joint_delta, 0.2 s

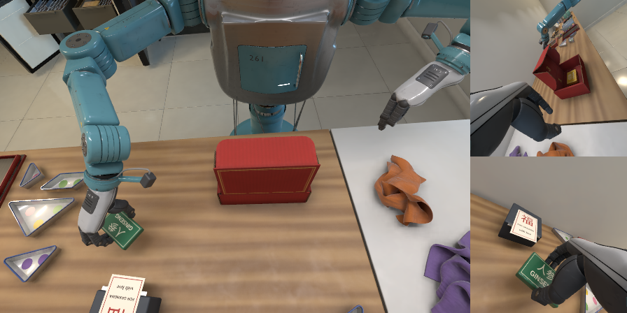R joints 103 44 -90 80 55 -76 71, 683 -329 103, 0 0 -100, 86 -51 0, 52, tips 15 11 125, 21 78 125, 4 78 126. L joints 82 88 -51 132 105 -61 -6, 420 269 192, 6 -7 -100, -64 76 -9, 14, tips 15 -27 125, 15 -67 126, 7 -43 74. Torso joints 187. Base. Camera 808 -10 633, -52 -11 -84, -10 99 -7

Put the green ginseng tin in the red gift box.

R497567509619511524451485t502527495i499482496m500490498 L501501501502500500502499t500500500i500500500m500500500 B500500500
